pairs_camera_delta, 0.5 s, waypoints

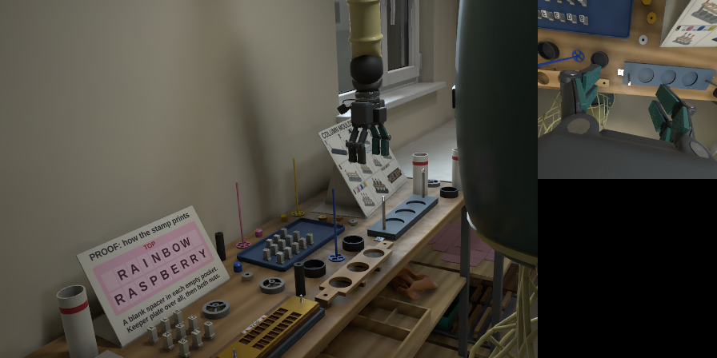R 270 -64 1338, 8 96 28, 75 -24 62, 88. Camera 558, -8 -96 -27

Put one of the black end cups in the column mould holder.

position x=-56 y=+154 z=-32 rotation rx=+2.1 ry=+26.5 rz=+8.0 grip=-12
